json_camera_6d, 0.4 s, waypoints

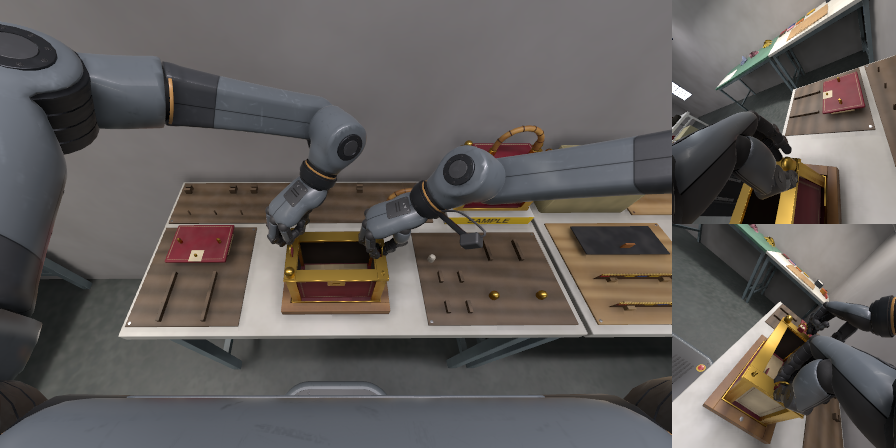R 88 52 548, -1 57 82, -100 -1 0, 0, tips 16 37 123, 24 54 125, 6 52 123, -14 42 57. L -89 12 569, 0 57 82, 80 -49 34, 24, tips 17 -27 123, 25 -68 125, 6 -67 125, -13 -40 66. Base. Head 0 55. Camera 1405, 0 -57 -82
{"right": {"position": [0.088, 0.052, 0.548], "rotation": [-0.002, 0.822, -0.569, -1.000, -0.006, -0.004], "gripper": 0.000, "thumb": [0.016, 0.037, 0.123], "index": [0.024, 0.054, 0.125], "middle": [0.006, 0.052, 0.123], "ring": [-0.014, 0.042, 0.057]}, "left": {"position": [-0.089, 0.012, 0.569], "rotation": [-0.596, -0.658, 0.460, 0.803, -0.491, 0.338], "gripper": 0.024, "thumb": [0.017, -0.027, 0.123], "index": [0.025, -0.068, 0.125], "middle": [0.006, -0.067, 0.125], "ring": [-0.013, -0.040, 0.066]}, "base": [0.000, 0.000, 0.000], "head": [-0.001, 0.960]}

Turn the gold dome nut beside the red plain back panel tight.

{"right": {"position": [0.089, 0.055, 0.551], "rotation": [0.001, 0.821, -0.570, -1.000, 0.000, -0.002], "gripper": 0.000, "thumb": [0.023, 0.073, 0.104], "index": [0.022, 0.028, 0.110], "middle": [0.006, 0.034, 0.111], "ring": [-0.013, 0.042, 0.057]}, "left": {"position": [-0.088, 0.013, 0.572], "rotation": [-0.577, -0.671, 0.465, 0.817, -0.473, 0.330], "gripper": 0.011, "thumb": [0.017, -0.033, 0.123], "index": [0.025, -0.060, 0.125], "middle": [0.006, -0.061, 0.125], "ring": [-0.013, -0.040, 0.067]}, "base": [0.000, 0.000, 0.000], "head": [0.001, 0.960]}
